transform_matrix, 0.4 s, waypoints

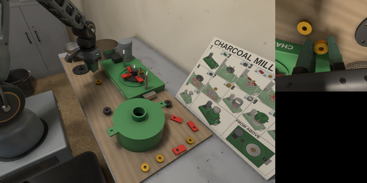R 376 247 91, 0 1 -100, -51 86 1, 24. Base. Camera 243 -420 521, 37 64 -67, 87 -50 1
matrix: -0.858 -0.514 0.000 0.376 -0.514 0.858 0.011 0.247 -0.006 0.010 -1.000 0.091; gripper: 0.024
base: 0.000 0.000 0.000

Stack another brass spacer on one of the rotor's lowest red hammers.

matrix: -0.400 -0.917 0.003 0.476 -0.917 0.400 0.002 0.195 -0.003 -0.002 -1.000 0.127; gripper: 0.000
